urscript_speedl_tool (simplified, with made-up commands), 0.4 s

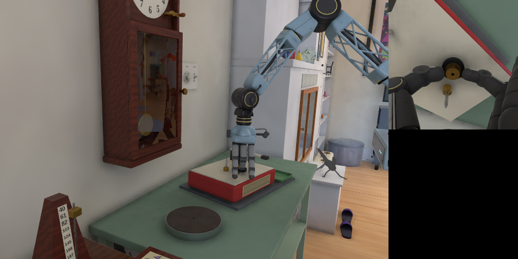R 199 371 1139, 0 100 0, -9 0 -100, 29, tips 0 -27 158, 30 115 165, 0 25 160, -30 113 167. Camera 1220, 0 19 98, 100 -2 0

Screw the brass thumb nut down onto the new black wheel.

speedl(in_tool([-0.001, 0.001, -0.001, -0.02, 0.00, -1.75]), a=5)
rq_move(217)
set_thumb([0.000, 0.009, 0.000])
set_index([0.000, 0.020, -0.018])
set_middle([0.000, -0.010, 0.000])
set_ring([0.000, 0.020, -0.018])
